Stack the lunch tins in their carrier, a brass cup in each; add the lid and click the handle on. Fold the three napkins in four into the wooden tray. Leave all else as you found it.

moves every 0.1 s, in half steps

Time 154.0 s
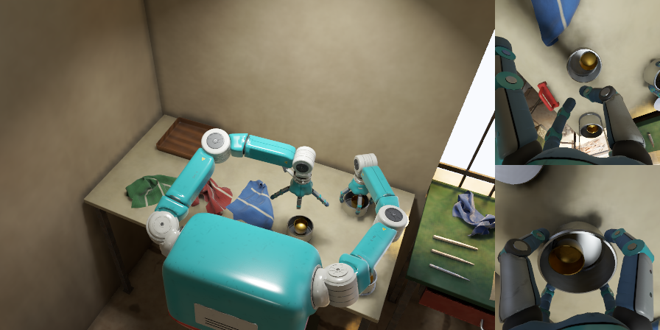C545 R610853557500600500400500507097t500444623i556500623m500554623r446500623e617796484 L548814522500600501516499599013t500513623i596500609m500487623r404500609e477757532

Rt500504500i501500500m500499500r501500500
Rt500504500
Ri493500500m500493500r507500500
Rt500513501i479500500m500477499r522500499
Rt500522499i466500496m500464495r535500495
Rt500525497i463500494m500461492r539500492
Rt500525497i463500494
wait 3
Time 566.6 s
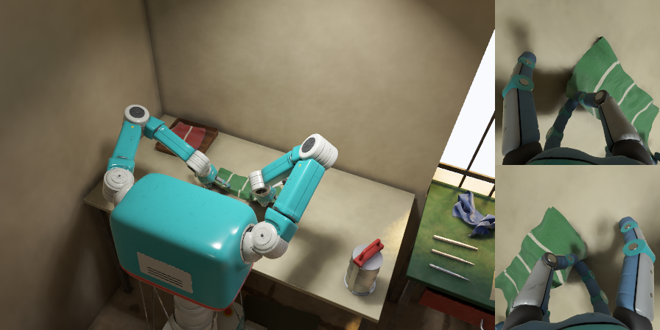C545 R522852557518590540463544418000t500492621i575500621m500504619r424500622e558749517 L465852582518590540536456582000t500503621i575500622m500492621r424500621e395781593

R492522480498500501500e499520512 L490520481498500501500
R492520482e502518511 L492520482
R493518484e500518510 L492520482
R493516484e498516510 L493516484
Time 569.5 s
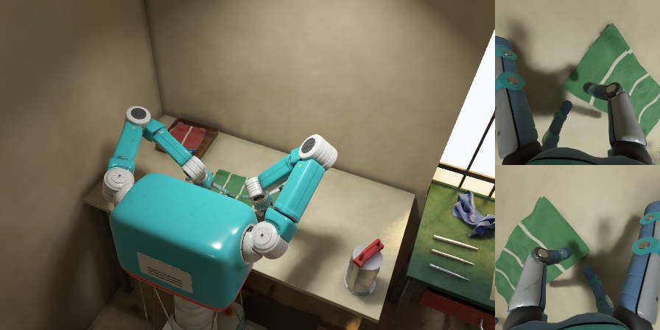C545 R519852549518590539463543417027t500479623i597500608m500520623r404500609e558751518 L461851574517591538537458583028t500520623i596500609m500479623r404500609e396782593

R502456482e502458472 L501456488499508504500
R511464486493500503500e514468468 L507464496496516507500
R521474490491500504500e522474466 L516474504493526511500
R526478496488500506500 L520480511493530513500
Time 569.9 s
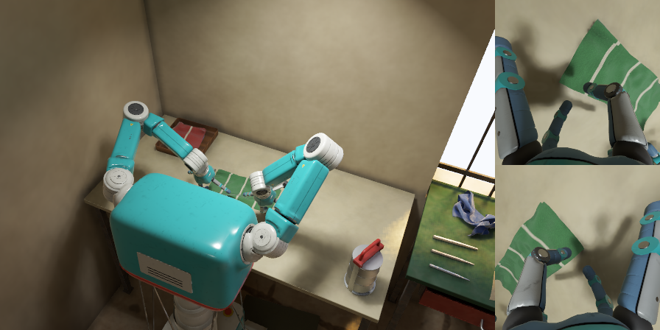C545 R522845546515593534462537415027t500479623i597500608m500520623r404500609e560743511 L463845573516593533552464578028t500520623i596500609m500479623r404500609e396776593

R528478496488500506500 L520482511493530513500
R530478495488500506500 L522480511491532514500e507476496
R532480495489498504500 L524480512491532514500
R531480497489498504500 L524482512492532515500
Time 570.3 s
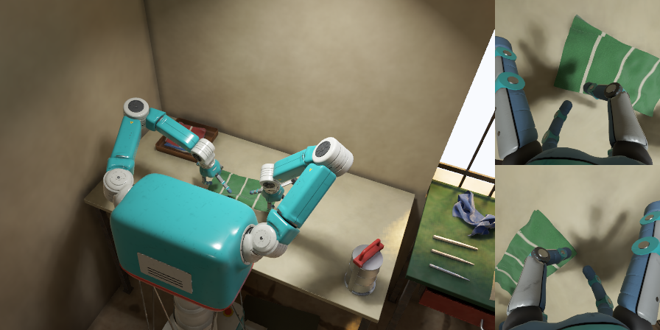C545 R529841545511596526462529412027t500479623i597500608m500520623r404500609e566740503 L468841576512596523572475565028t500520623i596500609m500479623r404500609e398772592

R529478499488500506500e517488471 L522482509493532513500
R529480499488500506500e519492474 L523484507493530513500
R529482501489502504500 L525488508493530513500
R526488502491508504500 L527490506496534509500
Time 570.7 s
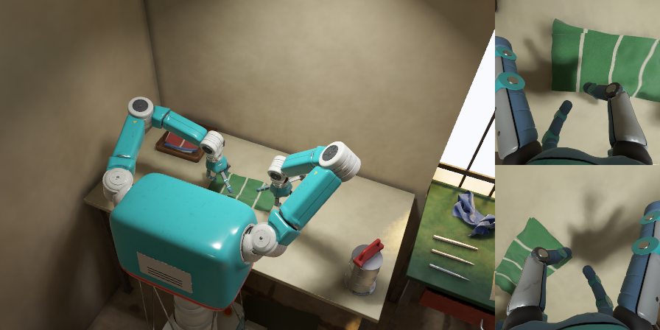C545 R535837545508598518459520411027t500479623i597500608m500520623r404500609e570738496 L474839578507599515587486547028t500520623i596500609m500479623r404500609e402770591

R521490505493512504500 L527490506497534505500
R518490504493512503500 L528492504497534505500
R518490504493512503500 L528494502497534505500
R519490507495514505500 L529496501495536505500
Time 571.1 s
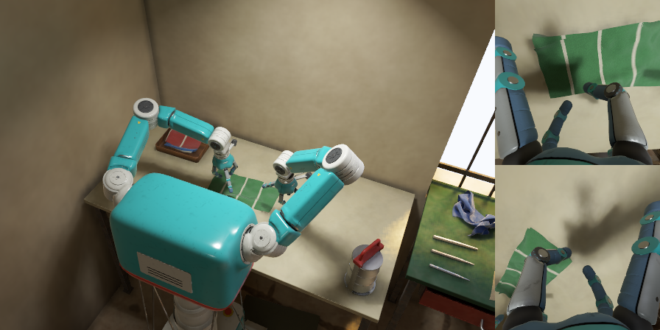C545 R539836547506599512450514414027t500479623i597500608m500520623r404500609e573739494 L480838579507599511597491523028t500520623i596500609m500479623r404500609e407771591

R519490508495514505500 L530496503495536505500
R519490508493514503500 L528496502497534505500
R519490507493512504500 L529494501497532503500
R519492507493512504500 L531494501497534503500
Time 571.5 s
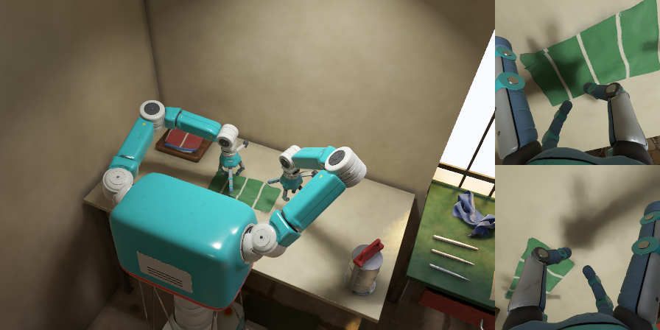C545 R543834548504600507442508419027t500479623i597500608m500520623r404500609e575741493 L487837579505600506600495498028t500520623i596500609m500479623r404500609e413773590

R519492507495514505500 L531496501497534505500
R519490508495514503500 L529496501497534505500
R519490508493512503500 L529496501497534503500
R517492506493512503500 L526496502497532503500
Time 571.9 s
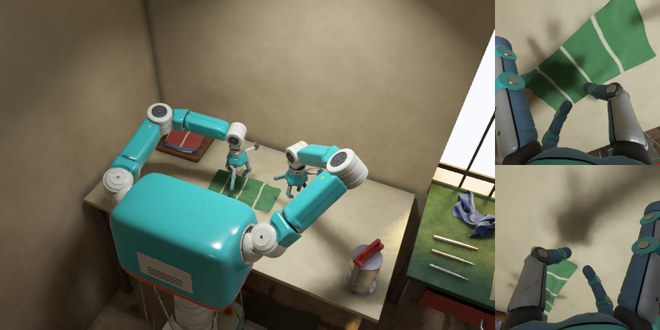C545 R548833550501600502434502425027t500479623i597500608m500520623r404500609e576742493 L493837580502600502596498472028t500520623i596500609m500479623r404500609e420775588

R513494505495510503500 L522496501497526503500
R509494504497508503500 L518496500497520503500
R505494503498506501500 L513496499498514501500
R504496501
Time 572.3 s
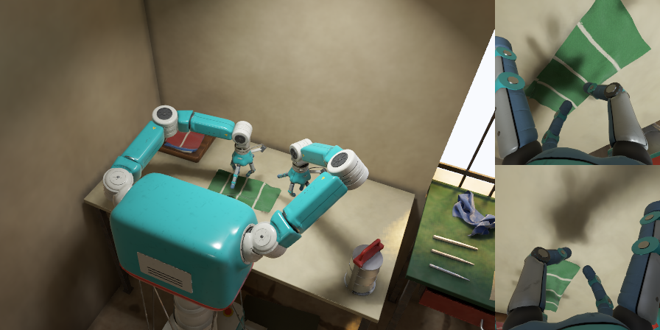C545 R550832552500600499430499429027t500479623i597500608m500520623r404500609e577743493 L497837580500600500591500459028t500520623i596500609m500479623r404500609e425776586

hold
hold
hold
L498502500t500508500m500492500
L498510500t500510500m500490500
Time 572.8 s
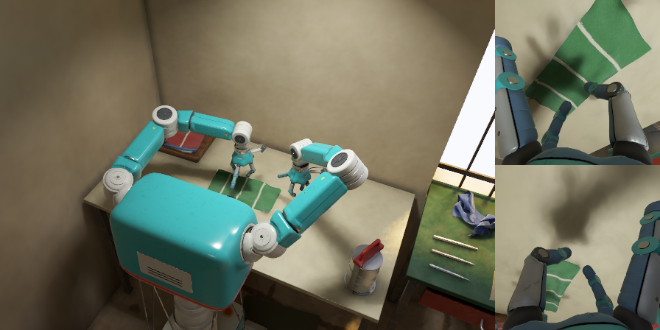C545 R550832552500600499430499429027t500479623i597500608m500520623r404500609e577744493 L497838580500600500591500460034t500524623i596500609m500476623r404500609e425776586

L498520500500498500500t500509500
L498526500500496500500
L498528500
L499528498502498500500
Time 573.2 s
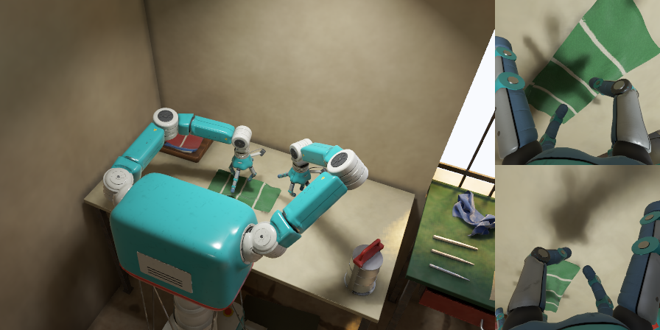C545 R550832552500600499430499429027t500479623i597500608m500520623r404500609e577744493 L496844580500600500592500461048t500531623i596500609m500470623r404500609e425779587

L499528498502496500500
L498528500
L498528500500498500500
L498526500500498500500
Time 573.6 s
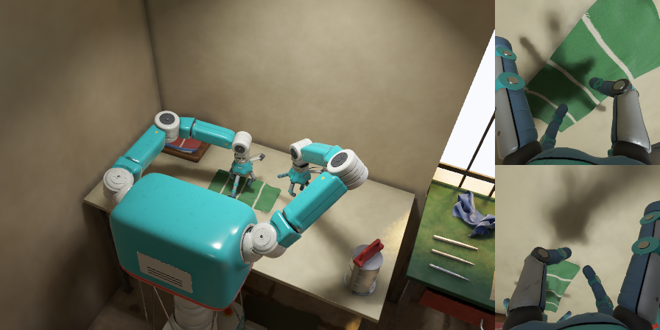C545 R550832552500600499430499429027t500479623i597500608m500520623r404500609e577744493 L496851580500600500593500463048t500531623i596500609m500470623r404500609e426783587

L498520500500498500500
L499510498500498500500
L500502498
hold
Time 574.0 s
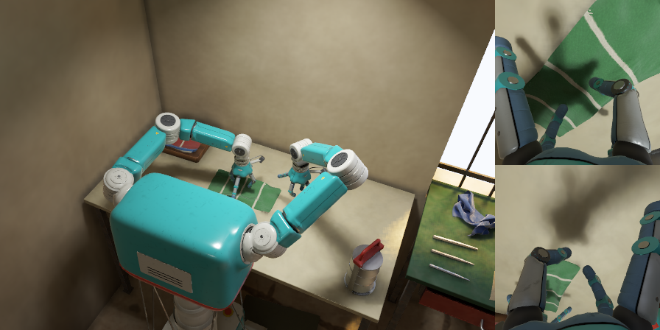C545 R550832552500600499430499429027t500479623i597500608m500520623r404500609e577744493 L496853580500600500593500465048t500531623i596500609m500470623r404500609e426785587

hold
hold
L499502498
L499510498
L499518498
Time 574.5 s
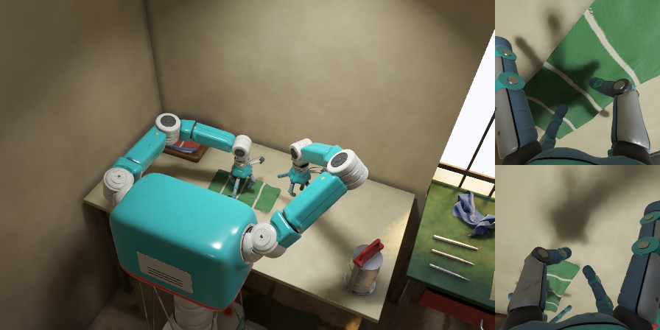C545 R550832552500600499430499429027t500479623i597500608m500520623r404500609e577744493 L496855580500600500593500464048t500531623i596500609m500470623r404500609e426785587

L500522498498500500500
L500518498
L500510498
hold
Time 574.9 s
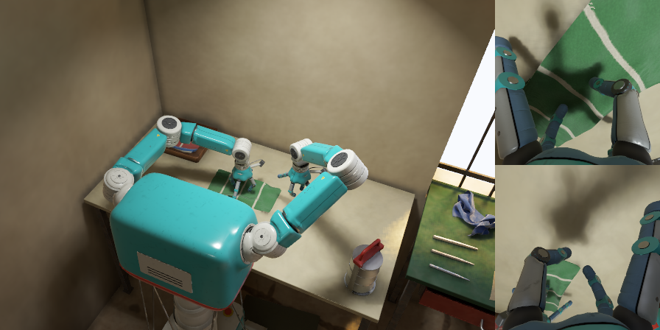C545 R550832552500600499430499429027t500479623i597500608m500520623r404500609e577744493 L496859580500600499593500464048t500531623i596500609m500470623r404500609e426788586

hold
L498498500
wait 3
L499498498
L499502498
L500504498
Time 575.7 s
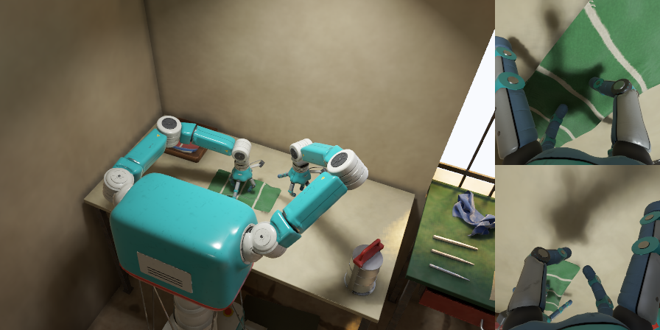C545 R550832552500600499430499429027t500479623i597500608m500520623r404500609e577744493 L496860580500600499593500464048t500531623i596500609m500470623r404500609e426788586

L500506498
L498506500
L498504500
L500504498
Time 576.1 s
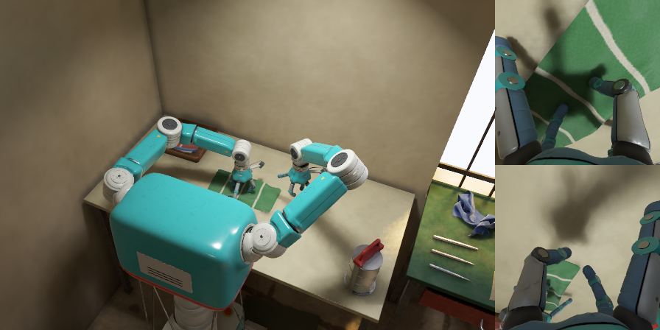C545 R550832551500600499430499429027t500479623i597500608m500520623r404500609e577744493 L496861580500600500593500465047t500531623i596500609m500470623r404500609e426789586

L500506498m500499500
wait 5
Lt500501500
Lm500499501
hold
hold
Lt500496500m500504501
hold
Lt500496500
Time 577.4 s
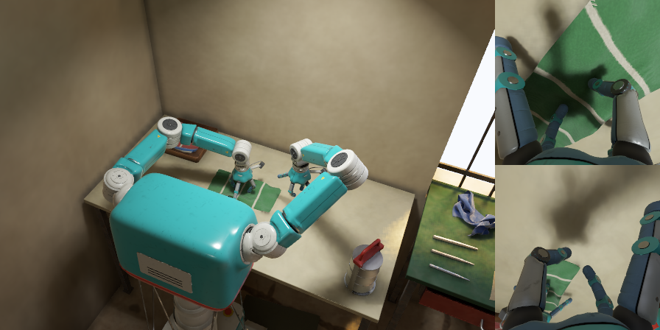C545 R550832551500600499430499429027t500479623i597500608m500520623r404500609e577744493 L496861580500600500594500465044t500528623i596500609m500471623r404500609e427789586

Lt500496500m500504500
Lt500496500m500504500
L499504498t500496500m500504500
Lt500496500m500504500
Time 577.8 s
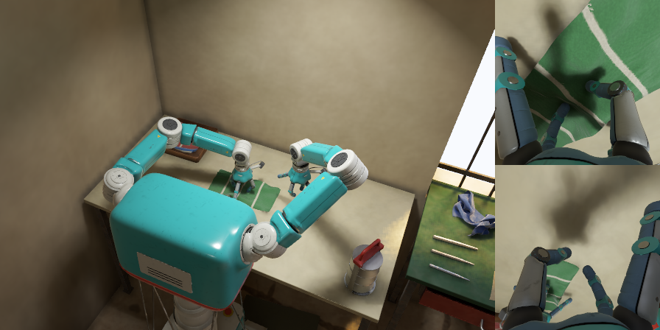C545 R550832551500600499430499429027t500479623i597500608m500520623r404500609e577744493 L496861580500600500593500465036t500524623i596500609m500475623r404500609e427789586

Lt500496500
L499504498t500496501m500503501
Lt500496501m500503501
Lt500496500m500503500
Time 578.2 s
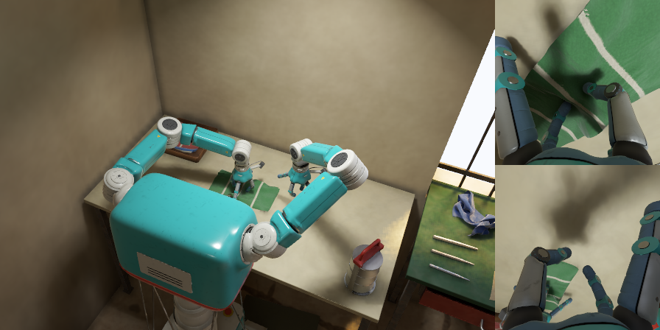C545 R550832551500600499430499429027t500479623i597500608m500520623r404500609e577744493 L496861580500600500593500464028t500519623i596500609m500478623r404500609e427790586

Lt500495500m500504500
Lt500495500m500504500
Lt500495500
Lt500495500m500504500
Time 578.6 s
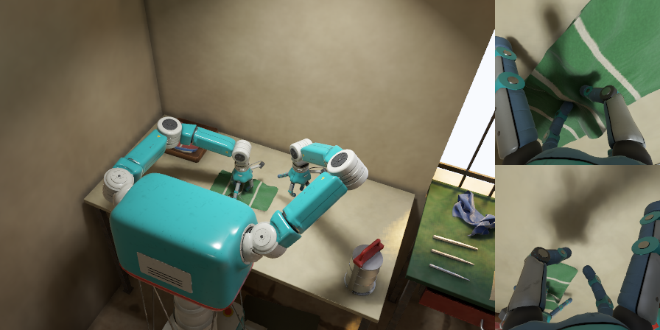C545 R550832551500600499430499429027t500479623i597500608m500520623r404500609e577744493 L496861580500600500593499464018t500513623i596500609m500482623r404500609e426790586

Lt500496500m500504500
L499506498t500496500
Lt500496500m500504500
Lt500496501m500504501
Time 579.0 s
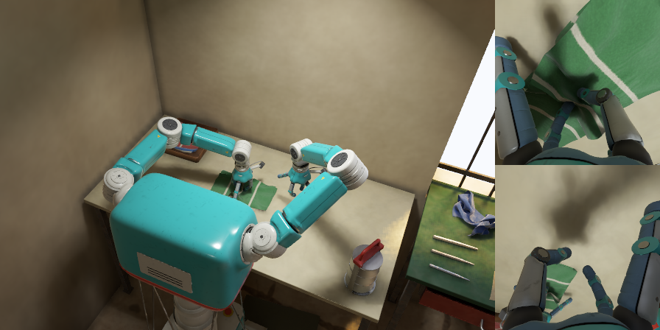C545 R550832551500600499430499429027t500479623i597500608m500520623r404500609e577744493 L496861580500600500593499464009t500508623i596500609m500485622r404500609e427790586

Lt500496501
Lt500496500m500504500
L498506500t500495500m500499500
L498504500m500501499
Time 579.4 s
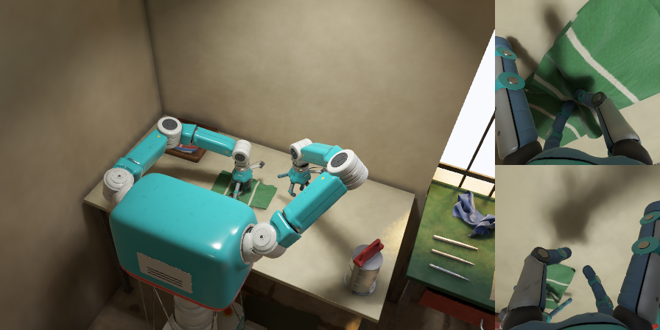C545 R550832551500600499430499429027t500479623i597500608m500520623r404500609e577744493 L496861580500600500593500464004t500504624i596500609m500487623r404500609e427789586

Lt500491494i498500501m500514493r501500501
Lt500484488i496500504m500526484r504500503
Lt500480483i495500504m500533477r506500505
L499504498i495500504
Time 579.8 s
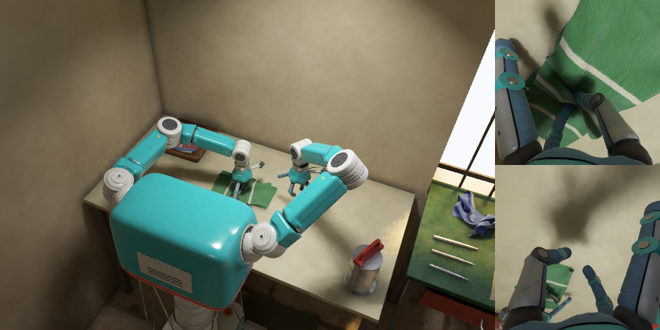C545 R550832551500600499430499429027t500479623i597500608m500520623r404500609e577744493 L496861580500600500593500465000t500501622i593500611m500488622r407500611e427790586

Li495500504r505500504
Li495500504r505500504
Li494500504m500530478r506500504
L499506496i494500504r506500504
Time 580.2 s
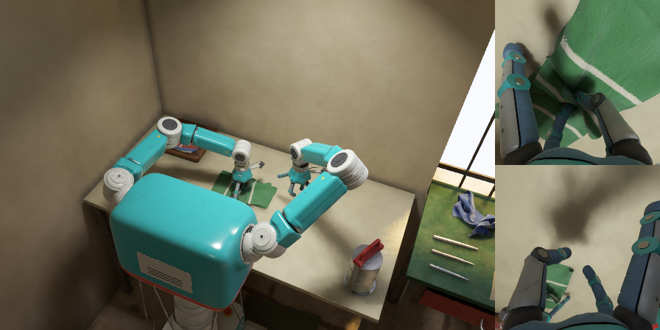C545 R550832551500600499430499429027t500479623i597500608m500520623r404500609e577744493 L496861580500600500594500465000t500501622i587500616m500488622r413500616e426790586

Li495500503r504500502
Li495500503r504500502
Lr504500502
L499504496i496500502r505500503
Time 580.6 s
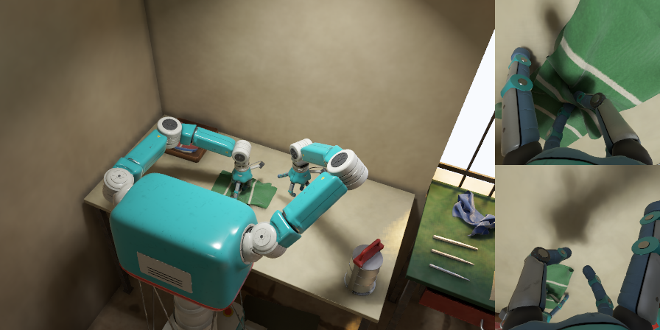C545 R550832551500600499430499429027t500479623i597500608m500520623r404500609e577744493 L496861580500600500594500465000t500501622i581500619m500488622r418500619e426790586

Lr505500502
hold
Li498500501r502500501
Li498500501r502500501
Li498500501
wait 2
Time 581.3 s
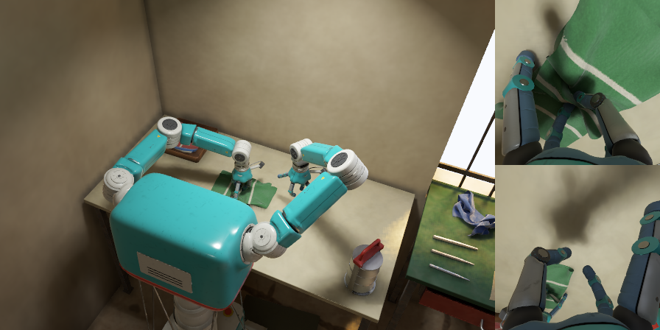C545 R550832551500600499430499429027t500479623i597500608m500520623r404500609e577744493 L496861580500600500593500465000t500501622i577500621m500488622r425500622e426790586

L500500498i499500500
L500496498
L499486496i499500500
L499478496
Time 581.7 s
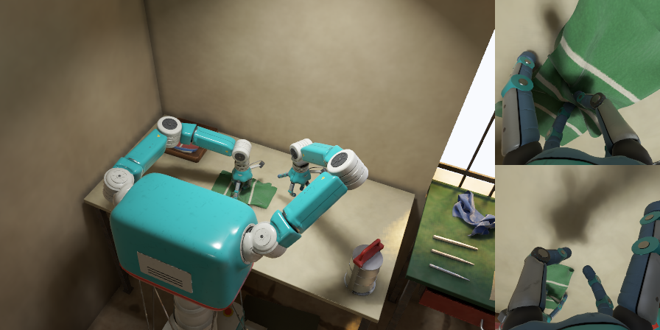C545 R550832552500600499430499429027t500479623i597500608m500520623r404500609e577744493 L496859580500600499593500464000t500502622i576500622m500488622r425500622e426789586

R499496498 L500474498
L500474500
L500474500
L499476498
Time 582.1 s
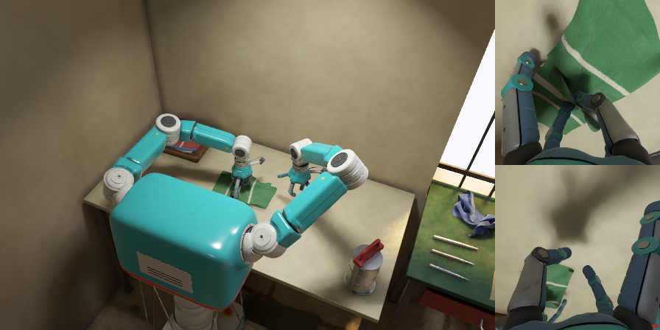C545 R550832551500600499430499429027t500479623i597500608m500520623r404500609e577743493 L496855580500600500593500464000t500502622i575500622m500488622r425500622e426786587

L499476498
L500476498
L500480498
L500488498502500500500
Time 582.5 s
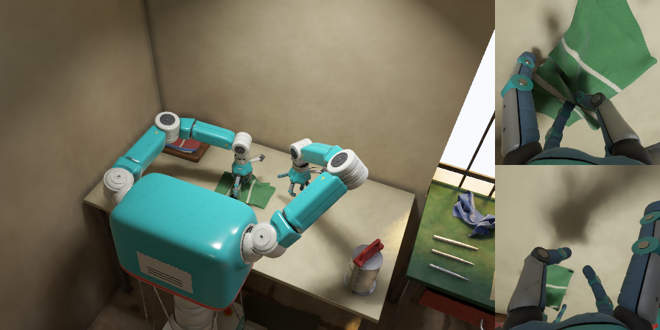C545 R550832551500600499430499429027t500479623i597500608m500520623r404500609e577743493 L496851580500600500593500464000t500502622i575500622m500488622r425500622e426784587

L498494500
L498496500
hold
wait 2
L500492498
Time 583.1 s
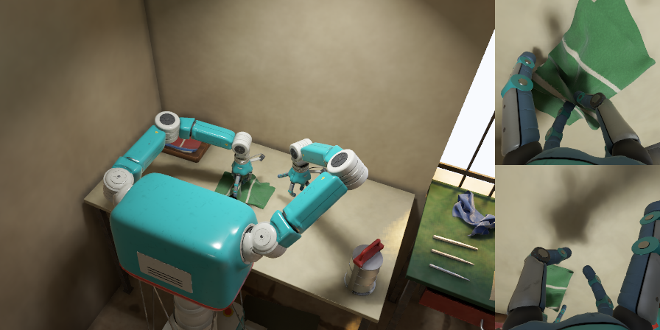C545 R550832551500600499430499429027t500479623i597500608m500520623r404500609e577744493 L496850580500600500593500464000t500502622i575500622m500488622r425500622e426783587

L500484498
L498476500
L498470500
L500466498
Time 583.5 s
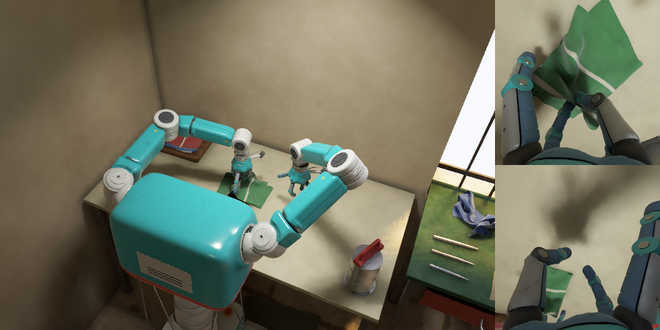C545 R550832551500600499430499429027t500479623i597500608m500520623r404500609e577744493 L496845580500600500593500465000t500502622i575500622m500488622r425500622e425781587

L500464498
L498466500
L498466500
L500464498
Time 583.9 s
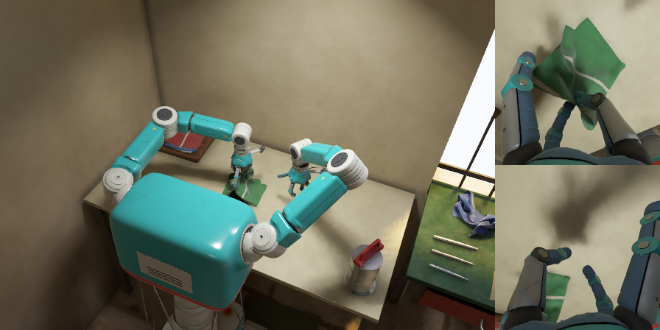C545 R550832551500600499430499429027t500479623i597500608m500520623r404500609e577744493 L496838580500600500593500464000t500502622i575500622m500488622r425500622e425777587

L500464498
L500464500
L500464500
L499464498
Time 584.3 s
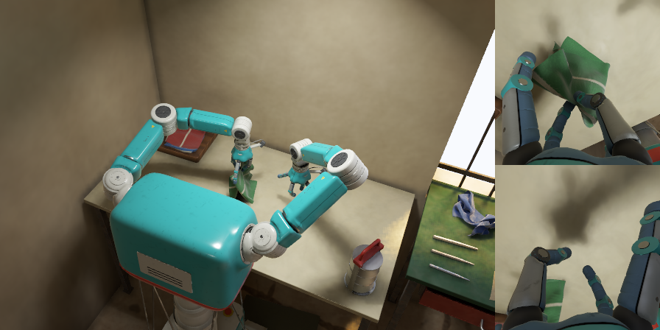C545 R550832551500600499430499429027t500479623i597500608m500520623r404500609e577744493 L496831580500600500594500465000t500502622i575500622m500488622r425500622e425773586

L499464498
L498464500
L495466503
L492468506500498500500
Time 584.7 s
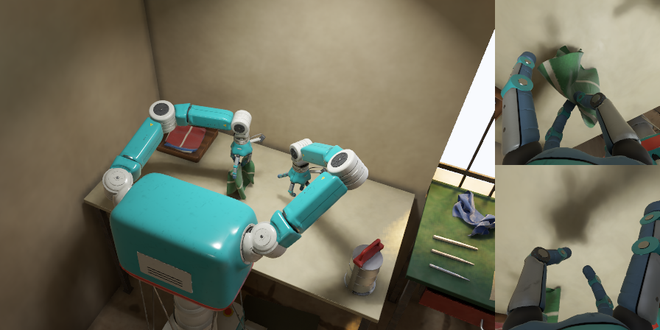C545 R550832551500600499430499429027t500479623i597500608m500520623r404500609e577744493 L496824581500600500594500465000t500502622i575500622m500488622r425500622e424770586

L489468510502494499500
L487472513505490497500
L485474513504490499500
L485476513504492499500
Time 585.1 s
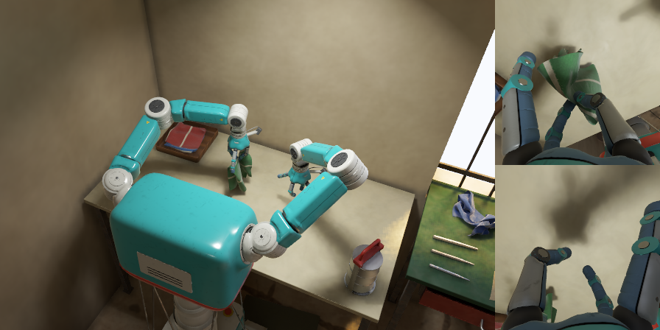C545 R550832551500600499430499429027t500479623i597500608m500520623r404500609e577744493 L493818584501600503596500471000t500502622i575500622m500488622r425500622e421766586

L487480511502494499500
L489484510502494499500
L492488506
hold
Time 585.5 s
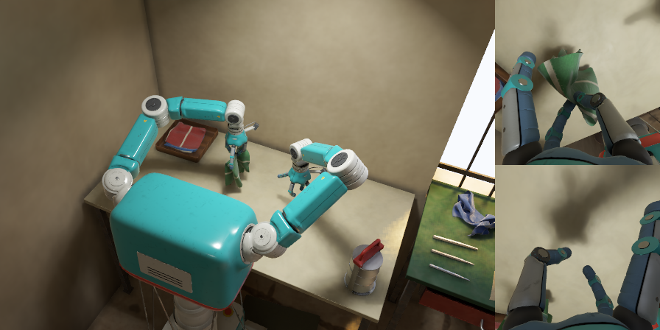C545 R550832551500600499430499429027t500479623i597500608m500520623r404500609e577744493 L491816586502600504597499474000t500502622i575500622m500488622r425500622e418765587

hold
hold
hold
hold
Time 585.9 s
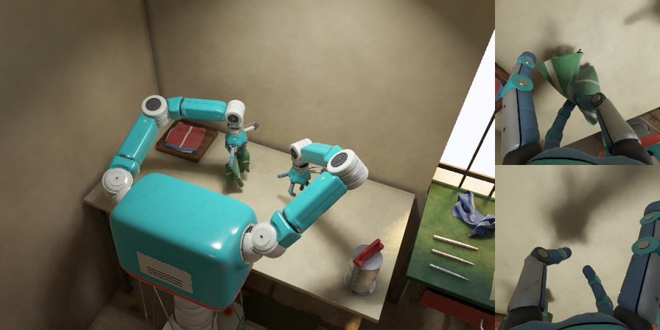C545 R550832551500600499430499429027t500479623i597500608m500520623r404500609e577744493 L491816586502600504597499474000t500502622i575500622m500488622r425500622e418765587

hold
hold
hold
hold
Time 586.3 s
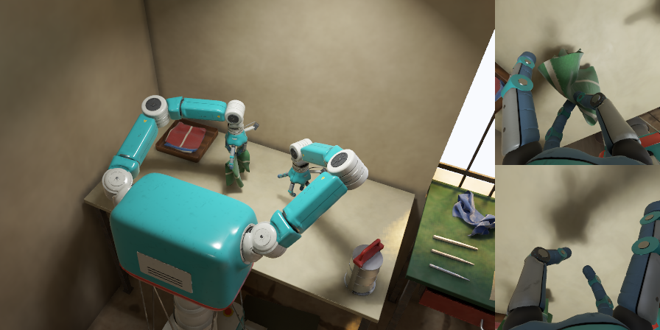C545 R550832551500600499430499429027t500479623i597500608m500520623r404500609e577744493 L491816586502600504597499474000t500502622i575500622m500488622r425500622e418765587

hold
hold
hold
hold
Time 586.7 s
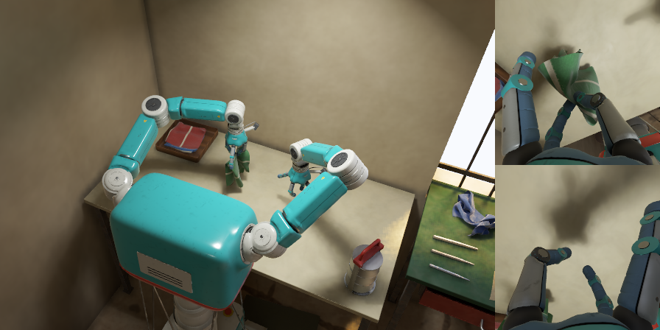C545 R550832551500600499430499429027t500479623i597500608m500520623r404500609e577744493 L491816586502600504597499474000t500502622i575500622m500488622r425500622e418765587

hold
hold
hold
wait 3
L503496505500500498500
